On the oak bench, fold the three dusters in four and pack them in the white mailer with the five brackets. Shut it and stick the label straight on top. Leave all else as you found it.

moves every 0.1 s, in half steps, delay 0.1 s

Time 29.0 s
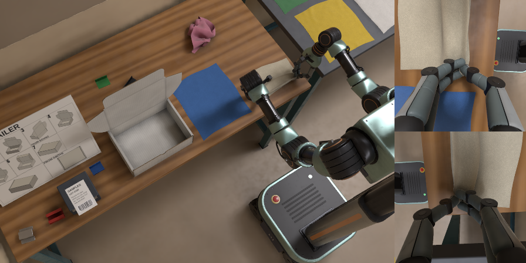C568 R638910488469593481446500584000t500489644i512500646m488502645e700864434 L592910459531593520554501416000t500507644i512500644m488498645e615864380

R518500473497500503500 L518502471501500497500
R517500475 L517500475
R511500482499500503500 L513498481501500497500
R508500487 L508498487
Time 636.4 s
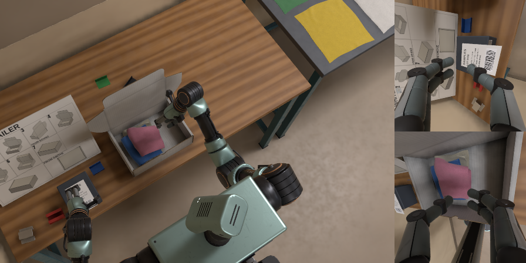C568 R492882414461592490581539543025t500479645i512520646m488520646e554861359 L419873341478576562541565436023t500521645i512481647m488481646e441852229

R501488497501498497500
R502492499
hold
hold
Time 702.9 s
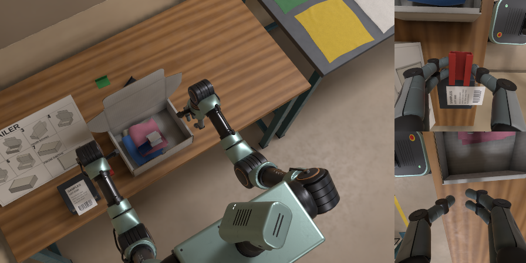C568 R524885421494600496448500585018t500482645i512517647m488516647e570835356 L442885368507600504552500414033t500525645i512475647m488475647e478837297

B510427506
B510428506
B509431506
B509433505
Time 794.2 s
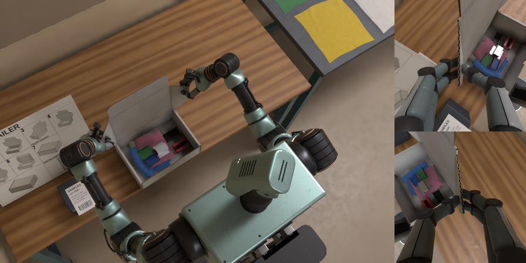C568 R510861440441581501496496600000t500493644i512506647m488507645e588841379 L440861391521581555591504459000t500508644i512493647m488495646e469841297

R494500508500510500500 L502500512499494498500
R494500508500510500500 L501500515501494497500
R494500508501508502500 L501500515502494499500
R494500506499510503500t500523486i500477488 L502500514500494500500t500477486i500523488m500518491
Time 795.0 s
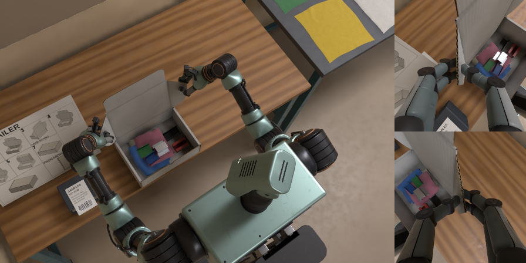C568 R508861444441581508510497599000t500493644i512506647m488507646e586841378 L439861396516581557595503468000t500508644i512493647m488495646e471840300

R492502502499514503500 L505502515501488497500
R492502502499514503500 L505502515500486500500i500524486
R494500500498516501500 L507502515500484500500
R493500498498518501500 L509502514501482497500
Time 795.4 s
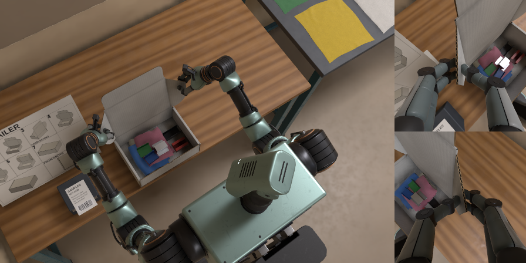C568 R507861445443581514521497598000t500493644i512506647m488508646e583842375 L438861398510581558598503479000t500507644i512492647m488495646e475841303

R492502496499518503500t500522487i500476486 L510502511501482497500
R492502494499518503500 L511502509501482497500
R493502492497518503500 L513502506501482497500
R492504490497518503500 L515504506503480495500
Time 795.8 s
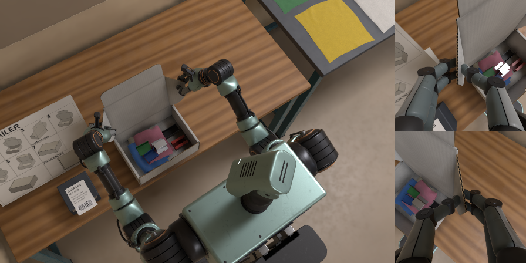C568 R506861445444581520532498595000t500494644i512507647m488508646e582843373 L439861400504581559600502490000t500507644i512493647m488495646e478841304

R494504489497516503500 L514504504503480495500
R494504489497514503500 L513504502503484497500
R494504489497514503500 L513504502501486497500
R495504491498510501500 L513504500501490497500
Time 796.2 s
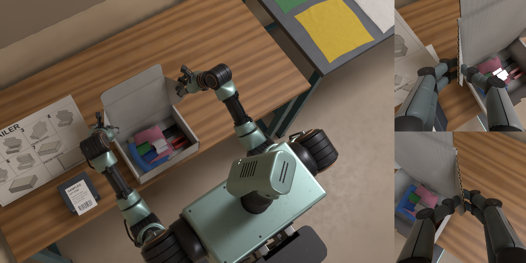C568 R506861443446580526544500590000t500494644i512507647m488508646e579844367 L441860400498580559600500504000t500507644i512493647m488495646e485843305

R496504493498506501500 L511506501501494497500t500478487i500525485
R496506495
hold
Rt500521488i500475485m500480490
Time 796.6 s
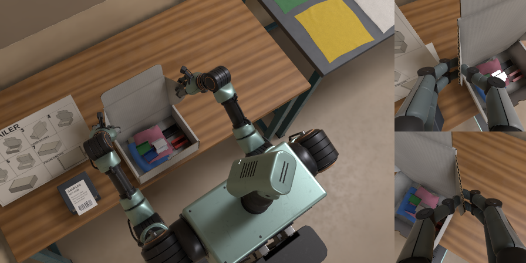C568 R506861442447580527546501589000t500494644i512506647m488508646e578844366 L442861400496580559600499507000t500507644i512493647m488495646e486843305

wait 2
R497504497 L504504501
hold
R496502495 L504502501
R498500494 L506500500
L506498500
R499498496
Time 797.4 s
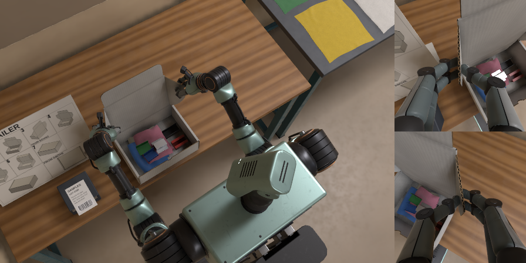C568 R506860442447581527546501589000t500494644i512506647m488508646e578844366 L442860400496581559600499507000t500507644i512493647m488495646e486843305

hold
hold
hold
hold
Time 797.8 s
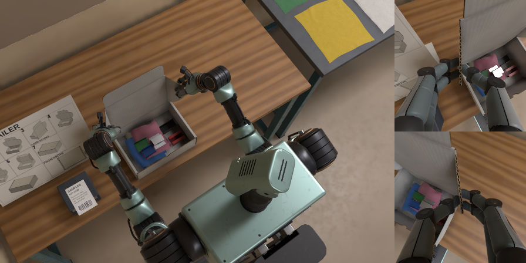C568 R505861442447581527546501589000t500493644i512506647m488508646e578844365 L442861400497581559600499507000t500508644i512493647m488494646e487843305

R500498494
hold
R498498494499500503500 L506498498501500497500
L506498498501498497500
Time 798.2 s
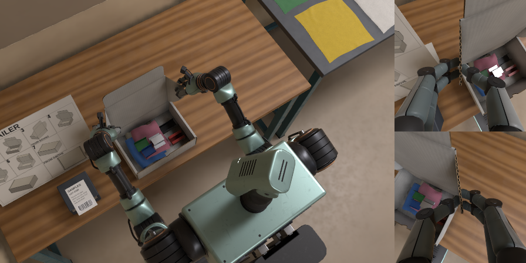C568 R506861442447580527546501589000t500493644i512506647m488508646e578844365 L442861400497580559600499507000t500508644i512493647m488494646e487843305

R497498490495502504500 L508498499503496495500
R496498489492506507500 L513496500504492492500
R495498485490508508500 L515496499503490491500
R493498485490510509500 L515496499503488489500
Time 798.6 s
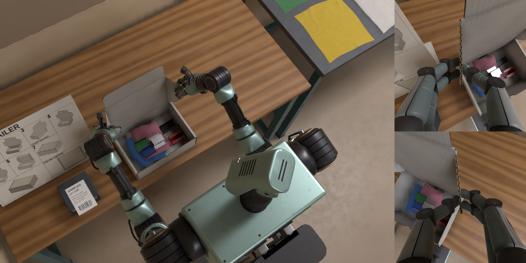C568 R505861441445580526549506587000t500493644i512506647m488507646e578844365 L443861400497580560599495512000t500508644i512493647m488494646e488843304

R493498485489510510500 L515498501504486488500
R493498485489510510500 L515498501506486487500
R494498487489510510500 L515498501506488487500
R493498485489512512500 L515496501506488487500
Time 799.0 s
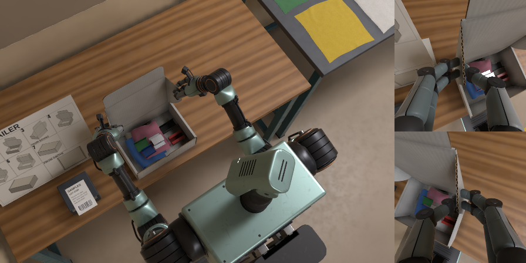C568 R504861439443578524555515582000t500492645i512506647m488507646e579845363 L445861400497579562597487522000t500508644i512493646m488494646e490844303

R494498487489512512500 L515496501508490487500
R494498487491510511500 L515498501508490485500
R494498487491510511500 L513500502508490485500
R492498488490512514500i500475485m500482491 L513500502508488485500
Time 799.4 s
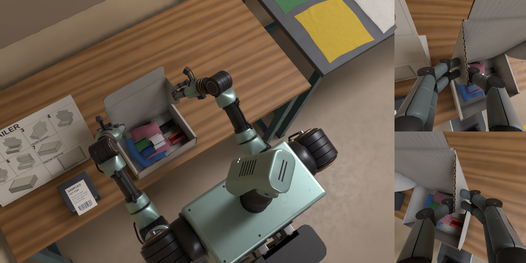C568 R503861437439576525561524575000t500492645i512506647m488507645e580845361 L447861400499576565593477529000t500509645i512493646m488494646e491845302

R492500488492512513500 L515498501510488486500
R492498488492512513500 L515498501511488488500
R492498488494512513500 L516498503511490488500
R492498488494512513500 L515498506511490488500
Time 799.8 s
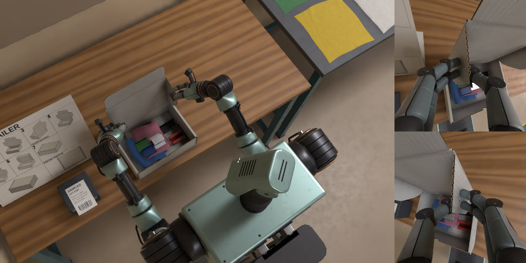C568 R502861436436572527566534568000t500491646i512506646m488507645e581846357 L448861401498573569587468536000t500510645i512494646m488494646e494845299

R490498489494510513500 L515498506513490487500
R490498489492508513500 L514498504511490488500
R491500490494506513500 L514498504509494489500
R492498490496504512500 L515498506510496491500
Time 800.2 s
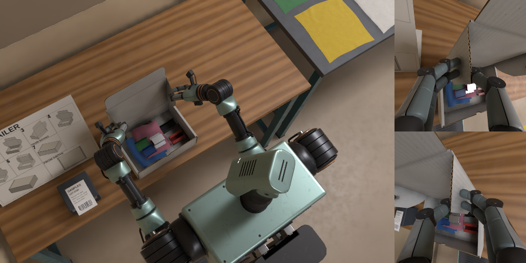C568 R501861435434569530569539561000t500490646i512507646m488508646e580846354 L449861401496569572582461542000t500510645i512493646m488492646e497846298

R492498490
R491498492494498508500t500526485i500475486
hold
hold
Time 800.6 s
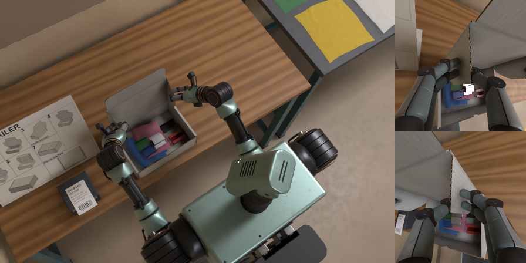C568 R501861435434568532570540559000t500490646i512507646m488508645e580846353 L450861401495568573581460543000t500510646i512493646m488492646e498846298

R493498492
Rt500514494i500487494m500490496 Lt500486493i500513494m500511496
Rt500499500i500499500m500499500 Lt500499500i500501500m500501500
Rt500499500i500501500m500501500 Lt500502500i500499500m500499500
Rt500498500i500502500m500503500 Lt500503500i500498500m500498500
Rt500497499i500503499m500503499 L504500501503502495500t500503499i500498499m500497499
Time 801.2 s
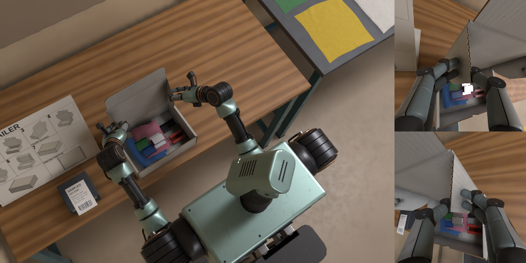C568 R500861434433567531569542559005t500488647i512509647m488510646e580846353 L451861402496568574581458542006t500513646i512490647m488490647e498846298

Rt500493499i500508499m500508500 Lt500507499i500492499m500493500
Rt500484498i500518499m500518500 Lt500516499i500482499m500483500
Rt500480499i500525499m500528500 Lt500519500i500475499m500474500
R501500497500500500500t500485500m500527500 Li500481500m500475499
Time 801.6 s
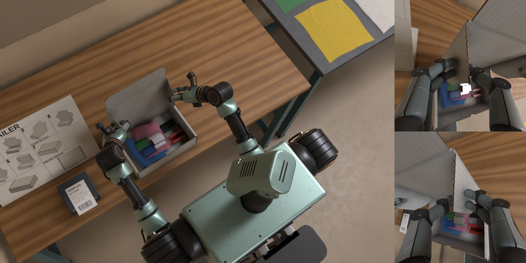C568 R500861434432567530568544559021t500481646i512517646m488519646e581846353 L451861402498567574580457542021t500520645i512483646m488482646e497846297

Ri500509500m500520498 Li500491500m500481498
R501498497i500501501m500511499 Li500499501
Ri500498501m500504499 Lm500496499
Rm500499501 Lm500501500
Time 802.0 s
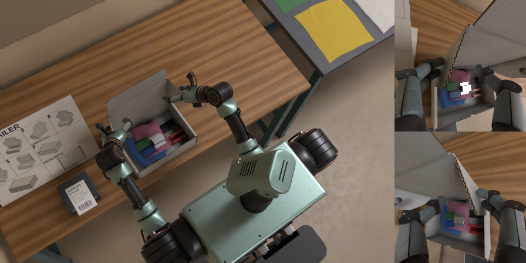C568 R500861434432567530568543559058t500466646i512535646m488546645e581846353 L451861402498567574580457541056t500534646i512465646m488456645e497846297

Ri500497500m500491502 Li500501500m500505501
Rm500489502 L501498497m500507501
Rm500488501 Lm500509501
Ri500499500m500490500 Lm500510501
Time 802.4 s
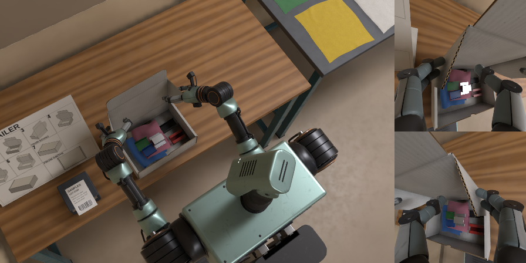C568 R500861434432567530568543559056t500466646i512534647m488543646e581846353 L451861402498567574580457541056t500534646i512466647m488457645e497846297

Rm500491500 Lm500510501
Rm500492500 Lm500509500
Rm500493499 Lm500508500
Rm500494499 Lm500507500
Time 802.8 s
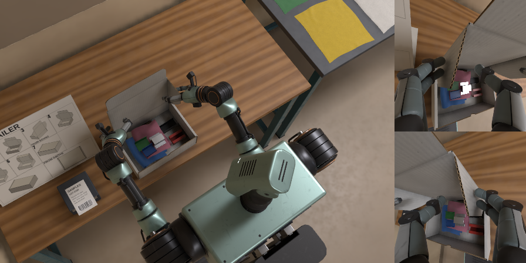C568 R499861434432567530568543559052t500466646i512533647m488536647e581846353 L451861402498567574580457541052t500534646i512466647m488464647e497846297

R502498499
L499498498m500506499
R504496501 L499498496
R506496500m500497499 L498496494
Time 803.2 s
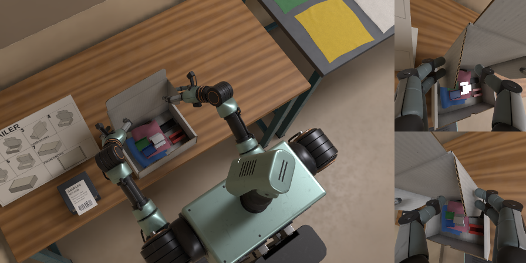C568 R500861434432567530568543559051t500466646i512533647m488533647e581846353 L451861402498567574580457541050t500534646i512466647m488467647e497846297

R506498500 L498496494
R504498499m500499500 L499498496500502500500m500502500
R504498499502496499500 L499498498501504502500
R504496499504490499500m500500501 L499496496499508504500
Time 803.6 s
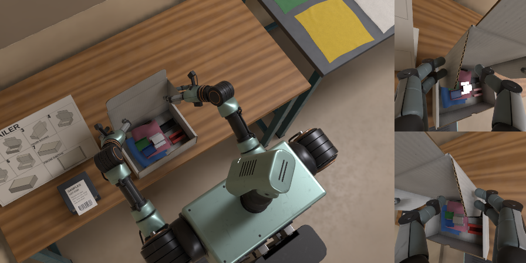C568 R501861435432567530568543559050t500466646i512533647m488532646e582846354 L450861401498567574580457541049t500534646i512466647m488469646e495846296

R504496501507486496500m500500499 L496496495498514507500m500501500
R507496502508480493500m500500499 L496496495497520509500
R509496501510476492500 L496496493497522511500m500501499
R511496501510476492500 L497496490498524513500m500500499
